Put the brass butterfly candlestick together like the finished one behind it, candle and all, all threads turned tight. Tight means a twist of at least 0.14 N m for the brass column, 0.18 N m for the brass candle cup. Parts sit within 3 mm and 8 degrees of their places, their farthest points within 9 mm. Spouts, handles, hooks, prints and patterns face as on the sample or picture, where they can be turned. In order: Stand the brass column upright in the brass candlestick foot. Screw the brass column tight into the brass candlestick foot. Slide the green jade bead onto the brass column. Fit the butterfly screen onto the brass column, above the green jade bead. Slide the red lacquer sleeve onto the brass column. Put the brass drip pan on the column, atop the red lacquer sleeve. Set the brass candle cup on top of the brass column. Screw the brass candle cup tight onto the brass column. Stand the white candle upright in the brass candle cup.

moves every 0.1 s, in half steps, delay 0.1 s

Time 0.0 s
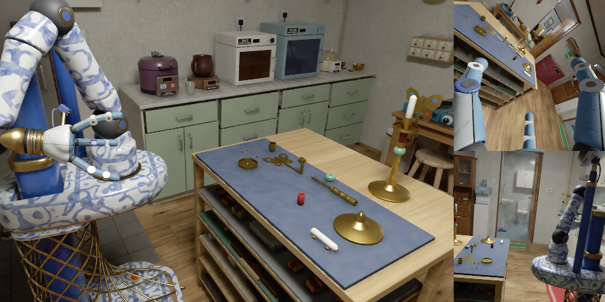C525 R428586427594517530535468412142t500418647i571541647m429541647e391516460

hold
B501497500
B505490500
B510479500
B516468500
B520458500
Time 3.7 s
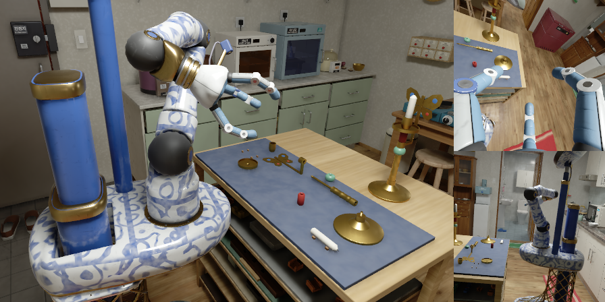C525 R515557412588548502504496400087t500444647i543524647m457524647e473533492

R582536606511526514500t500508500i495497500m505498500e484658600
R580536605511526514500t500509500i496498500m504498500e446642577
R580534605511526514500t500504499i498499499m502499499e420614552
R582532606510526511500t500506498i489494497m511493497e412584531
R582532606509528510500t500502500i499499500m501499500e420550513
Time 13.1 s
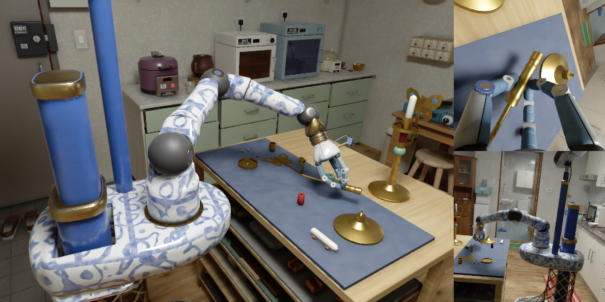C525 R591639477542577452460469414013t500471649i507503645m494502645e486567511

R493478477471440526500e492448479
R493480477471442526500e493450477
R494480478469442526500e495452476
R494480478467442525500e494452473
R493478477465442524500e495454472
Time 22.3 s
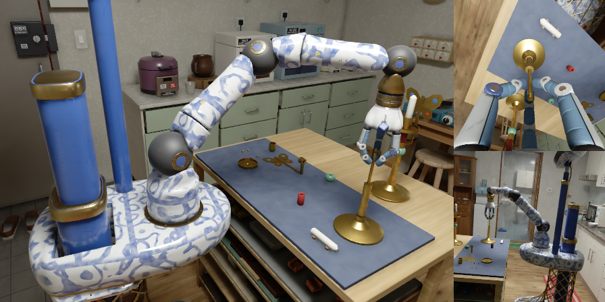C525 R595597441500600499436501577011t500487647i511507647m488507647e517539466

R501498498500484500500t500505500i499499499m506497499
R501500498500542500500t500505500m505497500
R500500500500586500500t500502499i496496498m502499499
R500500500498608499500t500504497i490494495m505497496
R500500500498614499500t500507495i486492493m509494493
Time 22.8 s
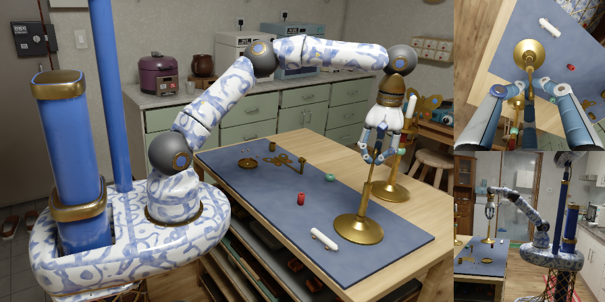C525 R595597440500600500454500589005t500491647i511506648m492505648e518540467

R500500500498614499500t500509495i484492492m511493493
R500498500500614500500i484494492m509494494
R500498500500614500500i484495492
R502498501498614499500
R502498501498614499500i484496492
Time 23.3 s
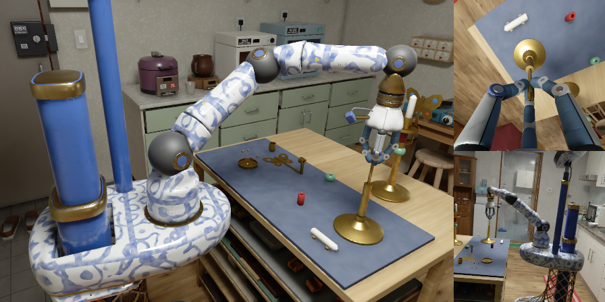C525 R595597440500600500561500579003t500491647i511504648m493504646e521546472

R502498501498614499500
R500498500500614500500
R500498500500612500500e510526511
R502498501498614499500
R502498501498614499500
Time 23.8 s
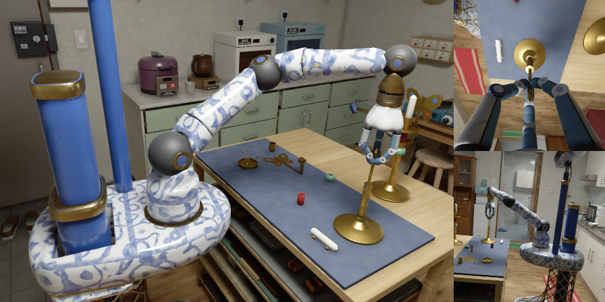C525 R595597440500600500600500500003t500491647i510505648m493504646e522551474

R502500501498614499500m508494495
R503500499501614498500
R500498500500614500500e500502500
R501498498498614499500
R503500499498614499500e498496499
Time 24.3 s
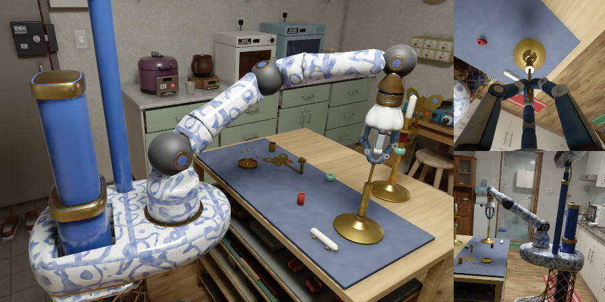C525 R595597441500600500552500415003t500491647i509506647m492503646e524555476

R503500499498614499500
R501498498498614499500e499494497
R503498499498614499500t501510495i487495493m511494494
R501498498499612497500
R502500496498614499500e499496497
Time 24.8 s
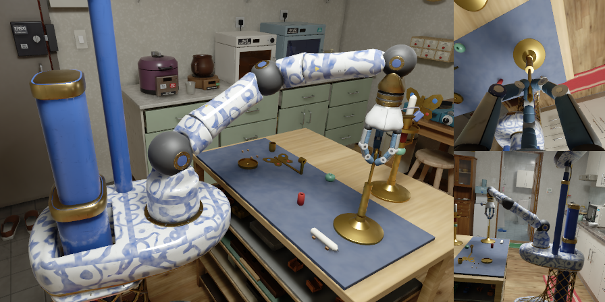C525 R595597441500600500455500411003t500492646i508506647m491504647e524555476

R501498498498614499500
R502498496498614499500e502498496
R501498498498614499500e500496496
R502498496498610499500t500508495i487493492
R502498496500584500500
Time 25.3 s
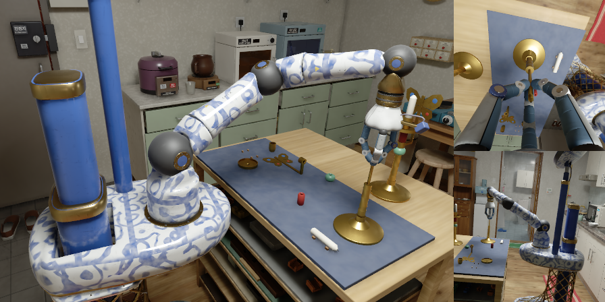C525 R595597441500600499400500492003t500492646i508507648m491505647e524555476

R501498498500558500500
R501498498500544500500t500507496i487492492m512493493
R501498498498540499500e508520506
R501496494501538498500e526562509
R502496496501528498500e542598503
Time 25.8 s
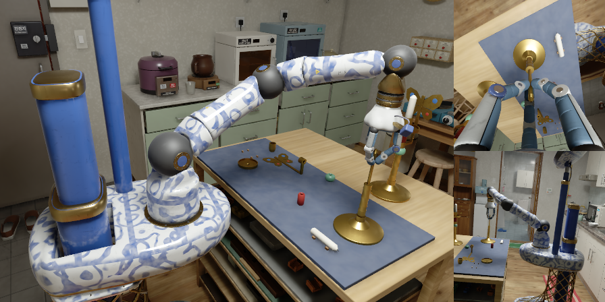C525 R595597441500600500409500540003t500492646i509507648m492505647e525558477

Re532576497
hold
R499498497
hold
Rt500505498i491496496m507495496
Rt500501499i498499499m501499499
Rt500499500i501500500m499500500
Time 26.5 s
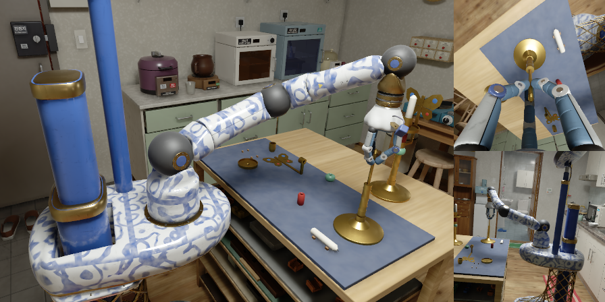C525 R595597441500600500413500549005t500492646i510507648m491506647e531571477

Rt500498500i501501500m499501500
Rt500498500i502501500m499501500
Rt500497500i502501499m498501499
Rt500496500i503501499m496501499
Rt500496500i502500499m497501499
hold
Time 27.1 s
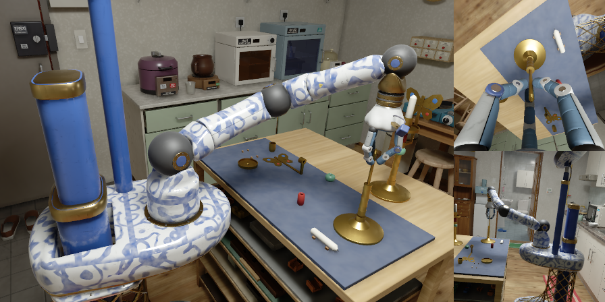C525 R595597440500600500413500549011t500488646i512508648m488507647e531571477

hold
hold
Ri500499499m501500500
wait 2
R500500500500458500500e485468504
R500500500500414500500e470432504
R497500501500392500500e460410497
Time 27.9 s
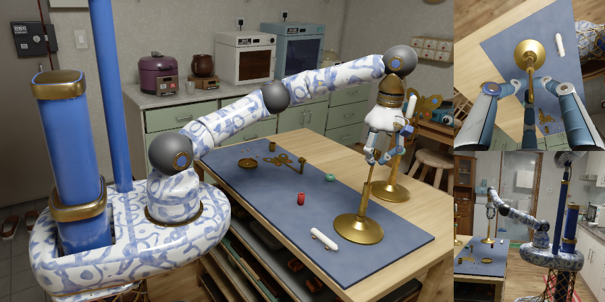C525 R595597440500600500405500531013t500486646i513507646m487508647e530569477

R499500502500390500500e466428492
R499498502500390500500
R500498500500390500500
R500498500500390500500
R500500500500390500500
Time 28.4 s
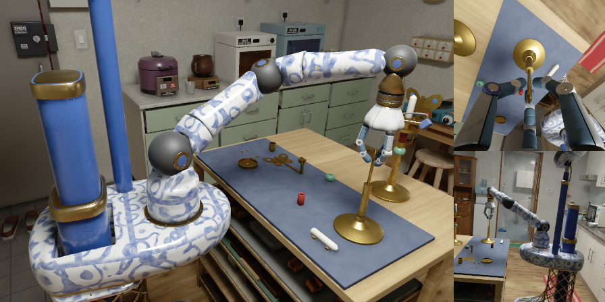C525 R595597441500600500429500430013t500486646i513507646m487508647e523552475

R500500500501392498500
R500500500500392500500
R500498500500392500500
R500500500502390501500
R498498499502392501500e495488491
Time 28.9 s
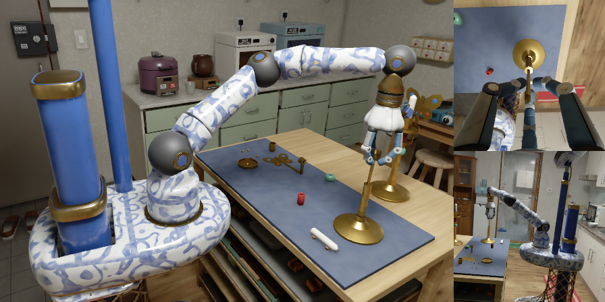C525 R595597441501600499508499400013t500486646i513507646m487508647e521548474

R500498500502390501500
R500500500500390500500
R500500500500390500500
R499500502502392501500
R500500500502390501500
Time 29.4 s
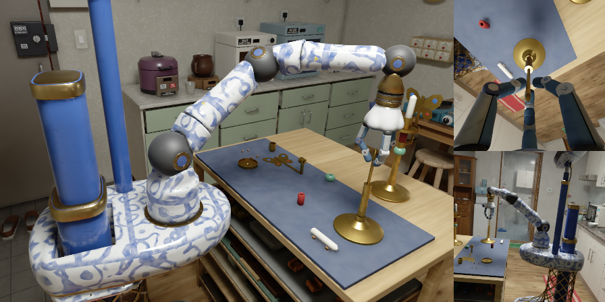C525 R595597441501600499588499452013t500486646i513507646m487508647e519544471

R500498500502390501500
R500498500500392500500
R500500500500392500500
R500500500502390501500
R498498499502390501500e498490490
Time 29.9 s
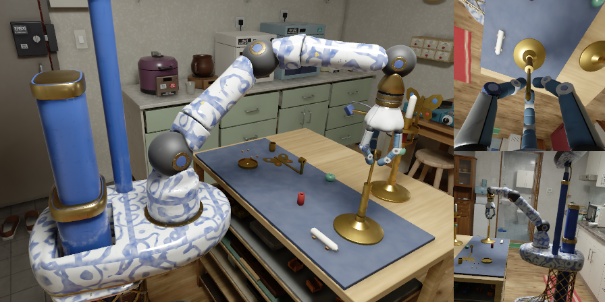C525 R595597441501600500589500546013t500486646i513507646m487508647e518540467

R498498499500390500500e498496499
R499500502500390500500e499500502
R500500500502392501500e500500500
R500500500502392501500e500500500
R500500500502390501500e500500500
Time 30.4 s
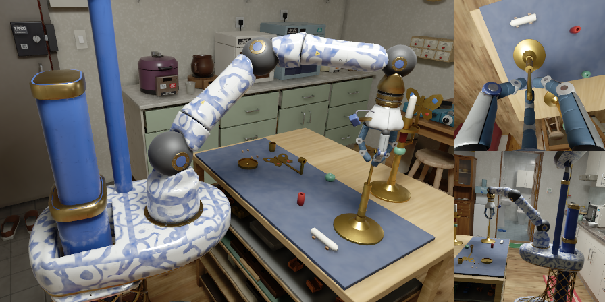C525 R595597441500600500511500599013t500486646i513507646m487508647e517538466

R499500502500390500500e500500500
R500498500500390500500e500500500
R500498500502390501500e499502502
R500500500502398501500
R500500500500434500500e500498500
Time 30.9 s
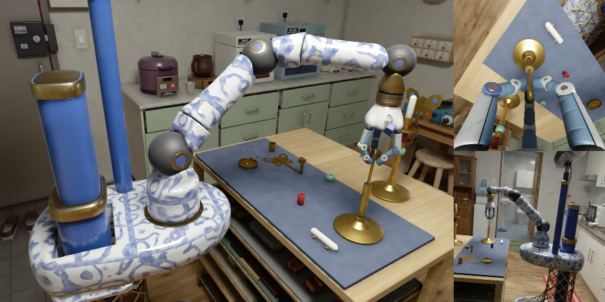C525 R595597441500600500423500564013t500486646i513507646m487508647e517539466

R500498500501474498500
R500500500
hold
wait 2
R499498502t500504500i496498500m504497500
hold
